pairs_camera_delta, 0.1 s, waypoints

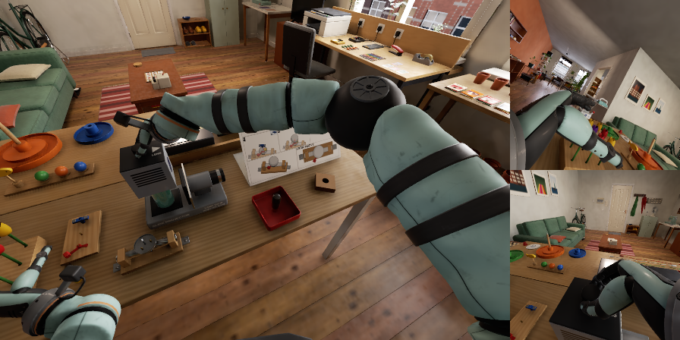R -278 -51 490, -64 64 42, -26 -70 66, 25, tips 12 20 104, 17 58 105, 4 58 105. L -440 164 363, -60 -52 61, 78 -19 60, 81, tips 13 10 103, 18 -89 104, 3 -89 105. Base. Head -6 38. Camera 592, 2 -69 -72

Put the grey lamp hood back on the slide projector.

R: position x=+0 y=+0 z=+0 grip=-14 thumb thumb_x=+2 thumb_y=+12 thumb_z=-3 index index_x=+1 index_y=-7 index_z=-1 middle middle_x=+0 middle_y=-3 middle_z=-1 | L: position x=+0 y=+0 z=+0 rotation rx=+0.1 ry=-0.1 rz=+0.1 | base forward=+0 left=+0 turn_left=+0.0 | head pan=+0.4 tilt=+0.0
